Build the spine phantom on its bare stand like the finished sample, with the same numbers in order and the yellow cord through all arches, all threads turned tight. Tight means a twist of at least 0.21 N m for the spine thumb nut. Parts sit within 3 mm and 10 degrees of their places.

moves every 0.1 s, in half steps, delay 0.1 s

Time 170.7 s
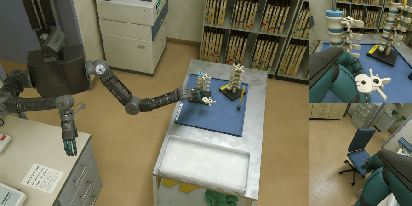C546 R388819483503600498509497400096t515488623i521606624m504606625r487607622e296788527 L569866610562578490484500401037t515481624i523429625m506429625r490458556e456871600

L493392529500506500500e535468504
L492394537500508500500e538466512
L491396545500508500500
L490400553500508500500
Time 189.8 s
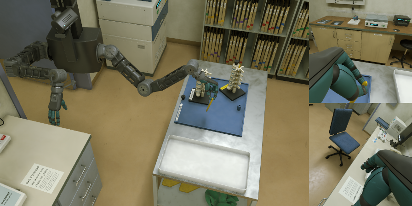C546 R360819531502600497479497402096t515488623i521606624m504606625r487607622e286788600 L573834576509582443401501485000t515465624i516446625m507455563r490457556e475851618

L458514433500530500500e491506493
L460512434500530500500
L462514438500530500500
L465514441498526501500
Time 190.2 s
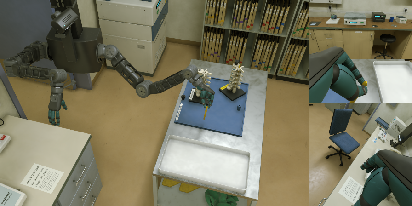C546 R360819531502600497479497402096t515488623i521606624m504606625r487607622e286788600 L563838560494582443401501511000t515465624i516446625m507455563r490457556e472852615

L471520454498520501500
L479526468500514500500
L487530486500508500500
L493530494
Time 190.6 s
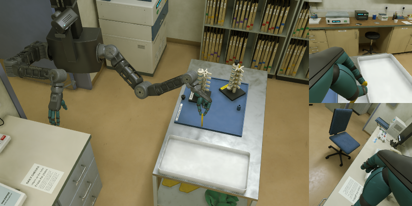C546 R360819531502600497479497402096t515488623i521606624m504606625r487607622e286788600 L557841551487582444403501523000t515465624i516446625m507455563r490457556e470852614

L495528498
L497524499
L498514501
hold
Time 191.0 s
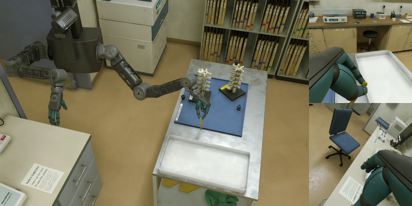C546 R360819531502600497479497402096t515488623i521606624m504606625r487607622e286788600 L556848551486582444403501525000t515465624i516446625m507455563r490457556e468856615

L500500500
hold
L501500502
L503500507504500500500
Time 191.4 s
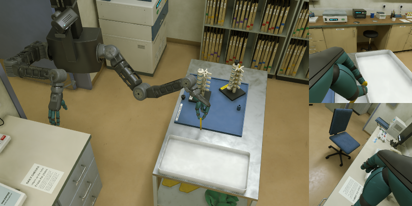C546 R360819531502600497479497402096t515488623i521606624m504606625r487607622e286788600 L556848551486582444403501525000t515465624i516446625m507455563r490457556e468856615

L504498514506500499500
L505494522508500499500
L508490527510500498500
L508490529514500496500
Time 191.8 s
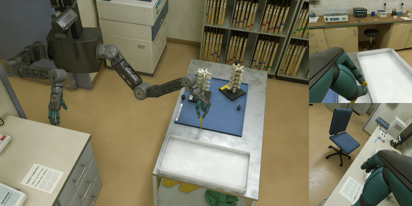C546 R360819531502600497479497402096t515488623i521606624m504606625r487607622e286788600 L557847554487584448403500525000t515465624i516446625m507455563r490457556e470855616

L508488529515500495500
L506490530517500495500
L507490532517500495500
L509492531518500496500
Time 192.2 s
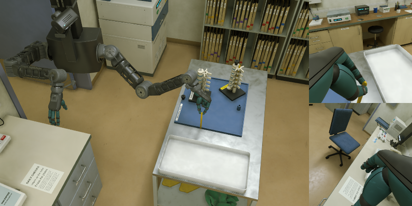C546 R360819531502600497479497402096t515488623i521606624m504606625r487607622e286788600 L558846560489589457403500525000t515465624i516446625m507455563r490457556e472854618

L509492531516500497500t502491497i501508497r500499500
L508494527515500495500t502494499i501504499
L504496524514500496500m500500501r500500501
L505496522512500497500t500498499i500503499m500500502r500501502
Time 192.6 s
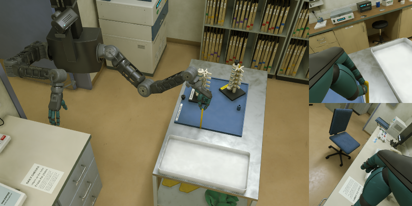C546 R360819531502600497479497402096t515488623i521606624m504606625r487607622e286788600 L560844567493595469403500525000t516461623i517449624m507455563r490457556e476853621

L505498517510500498500t500496499i501506498r500501501
L503500512t499499501i500501501m500501511r500503509
Lr500502509
Lt500497501
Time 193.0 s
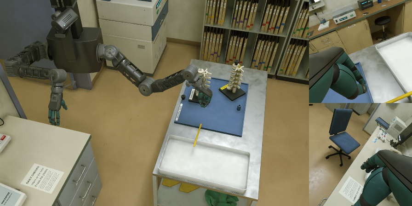C546 R360819531502600497479497402096t515488623i521606624m504606625r487607622e286788600 L561844571494596474403500524000t515461624i517448626m507456570r490460562e477853622

Lt500496500
Lt501494498i501505498m500500499r500500499
Lt500495498m500500497r500500497
Lt500496499i500502500
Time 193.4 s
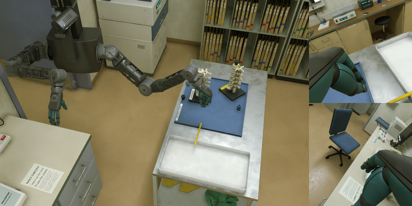C546 R360819531502600497479497402096t515488623i521606624m504606625r487607622e286788600 L561844571494596474403500525000t515461625i517450625m507456574r490460565e477853622

Lm500500499r500500499
Lm500500501r500500501
Lt501493498i501505498m500500499r500499500
Lm500500498r500499498 B506499500
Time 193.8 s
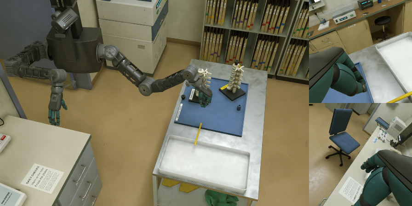C546 R360819531502600497479497402096t515488623i521606624m504606625r487607622e286788600 L561844571494596474403500525000t515460625i517448626m507456572r490460564e477853622

Lm500500497 B517496500
Lt501495498i501505499r500500498 B531493500
Lm500500498 B543492501
Lr500500499 B553490501
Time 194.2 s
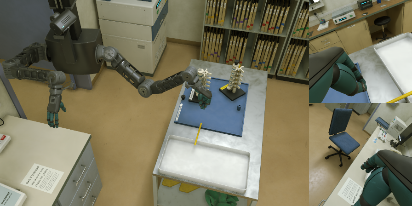C546 R358819523502600497479497402096t515488623i521606624m504606625r487607622e282788589 L558844563494596474403500525000t515459624i517448626m507456569r490459561e474853611

B560488501
Li500504498 B563487501
B563487501
Lt500496498 B560488500
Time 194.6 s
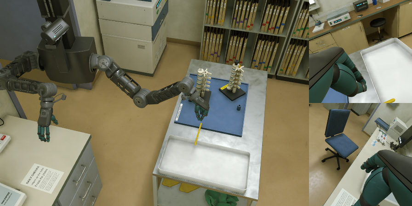C546 R351819497502600497479497402096t515488623i521606624m504606625r487607622e275788563 L551844538494596474403500524000t515460624i517449625m507456568r490459561e466853586

Li501504499 B554489500
Li501504499 B545491501
B534493501
B521495500
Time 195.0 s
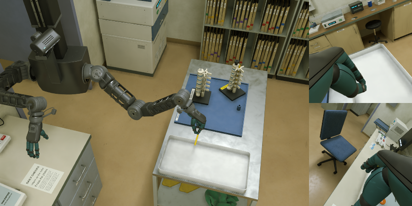C546 R345819476502600497479497402096t515488623i521606624m504606625r487607622e269788544 L545844517494596474403500524000t515460624i517448625m507456568r490459561e460853567

hold
hold
hold
Li501503499
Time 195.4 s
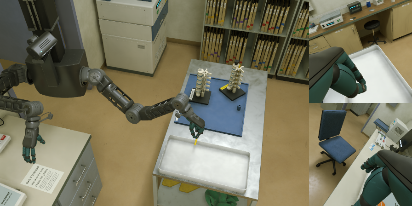C546 R344819473502600497479497402096t515488623i521606624m504606625r487607622e269788542 L544844514494596474403500524000t515460624i517449625m507456568r490459561e460853565

hold
hold
hold
hold
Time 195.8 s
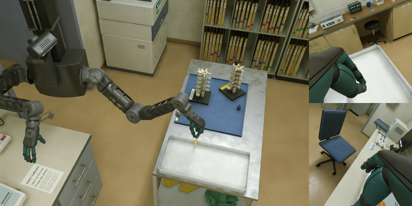C546 R344819473502600497479497402096t515488623i521606624m504606625r487607622e269788542 L544844514494596474403500524000t515460624i518448626m507456568r490459561e460853565

hold
L500506500506500498500t500497499i500503499
L500512500514500496500t500503500i499497501m500500502r500500501
L498520501522502495500t500512500i498487501m500500504r500501504
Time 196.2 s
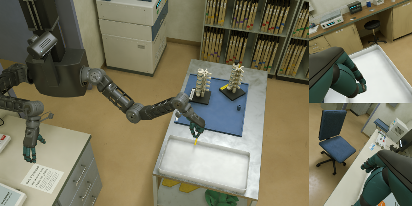C546 R344819473502600497479497402096t515488623i521606624m504606625r487607622e269788542 L544845514495597477403501524000t515460624i518448626m507456568r490459561e460853565

L498524501525502493500t500517500i498481500m500500506r500501505
L498528501529502492500
L498530501531500491500
L498532501533502490500i499497500
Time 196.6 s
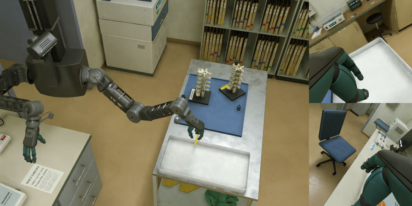C546 R344819473502600497479497402096t515488623i521606624m504606625r487607622e269788542 L544850515500600496403501525018t514476624i516430626m507456574r490460566e461853567

L498532501533502490500t500500501
L498532501533502490500
L500532500531502491500
L500532500531502491500
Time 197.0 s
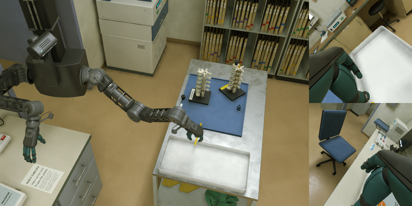C546 R344819473502600497479497402096t515488623i521606624m504606625r487607622e269788542 L544857516507598520404501527020t514477625i515429626m507456574r490460566e461854569

L499532503533500490500
L498534501533500490500
L498534501533502490500
L498534501532502493500
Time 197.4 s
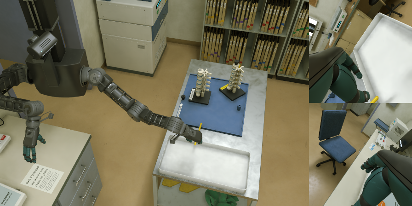C546 R344819473502600497479497402096t515488623i521606624m504606625r487607622e269788542 L544863517514590542404502528019t514477625i515429626m507456574r490460566e461854569

L499534503532502493500
L499534503531502491500
L498534501533502490500
L498536501533502490500t500499500
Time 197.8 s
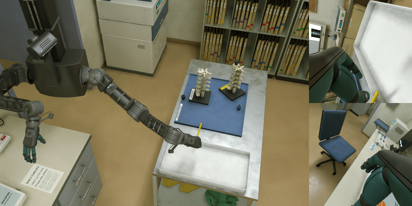C546 R344819473502600497479497402096t515488623i521606624m504606625r487607622e269788542 L544870518520576562404501529019t514477625i515429626m507456574r490460566e461854568

L498536501531502491500
L499534503529502492500
L499530503527502493500
L499522503521500493500
